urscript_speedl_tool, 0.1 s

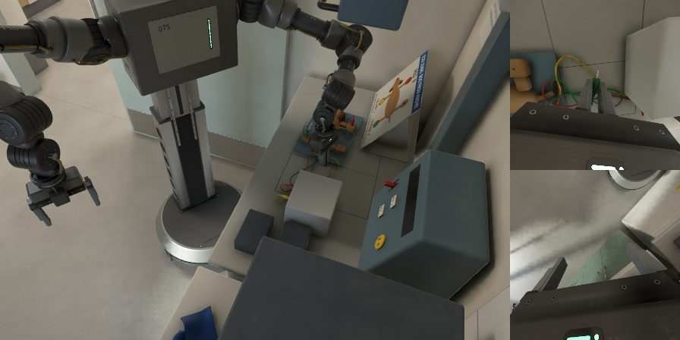R -462 744 517, 0 100 0, 86 0 52, 110. L 258 949 880, 10 98 -16, -64 -6 -76, 12. Base. Camera 1873, 0 75 66, 100 -1 0

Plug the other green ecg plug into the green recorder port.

speedl(in_tool([0.000, 0.000, 0.000, 0.00, 0.00, 0.00]), a=5) # right
rq_move(0) # right
speedl(in_tool([-0.186, 0.129, -0.030, -0.17, -0.14, -0.22]), a=5) # left
rq_move(255) # left
set_base([0.000, 0.000, 0.00])
